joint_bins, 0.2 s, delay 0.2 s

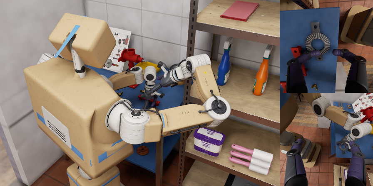R joints 83 30 -57 101 -75 25 151, 355 -31 336, -18 76 -63, 96 28 7, 126, tips 0 -74 146, 0 74 147. L joints 47 -13 -6 50 -34 -98 62, 494 116 48, 1 0 -100, -96 -26 -1, 30, tips 0 23 130, 0 -23 131. Torso joints 541. Base. Camera -458 -841 1104, 55 61 -57, 73 -69 -2

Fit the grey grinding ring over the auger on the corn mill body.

128 128 128 128 128 128 128 255 128 128 128 128 128 128 132 129 119 109 138 145 124 62 128 128 128 128 128 128 128 128 128 128
